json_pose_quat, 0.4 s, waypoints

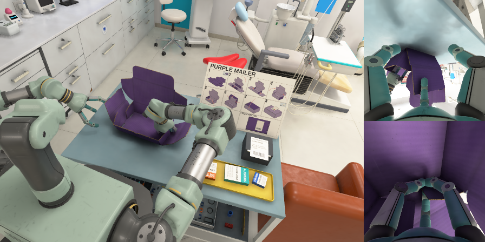R 591 -10 22, 47 -2 -88, 75 -52 41, 0, tips 0 -5 146, 6 4 145, -7 9 145. L 500 306 69, 45 -53 -72, 40 84 -37, 107, tips 0 62 147, 53 -31 147, -54 -31 147. Base. Camera -110 -294 809, 69 21 -69, 37 -92 9
{"right": {"position": [0.591, -0.010, 0.022], "rotation": [0.126, 0.846, 0.475, 0.207], "gripper": 0.000, "thumb": [0.000, -0.005, 0.146], "index": [0.006, 0.004, 0.145], "middle": [-0.007, 0.009, 0.145]}, "left": {"position": [0.500, 0.306, 0.069], "rotation": [0.281, 0.141, 0.918, -0.243], "gripper": 0.107, "thumb": [0.000, 0.062, 0.147], "index": [0.053, -0.031, 0.147], "middle": [-0.054, -0.031, 0.147]}, "base": [0.000, 0.000, 0.000]}

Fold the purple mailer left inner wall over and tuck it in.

{"right": {"position": [0.591, -0.009, 0.020], "rotation": [0.125, 0.845, 0.477, 0.206], "gripper": 0.008, "thumb": [0.000, 0.010, 0.136], "index": [-0.012, -0.007, 0.133], "middle": [0.009, -0.006, 0.133]}, "left": {"position": [0.510, 0.257, 0.079], "rotation": [0.278, 0.130, 0.908, -0.286], "gripper": 0.108, "index": [0.054, -0.032, 0.146]}, "base": [0.000, 0.000, -0.001]}
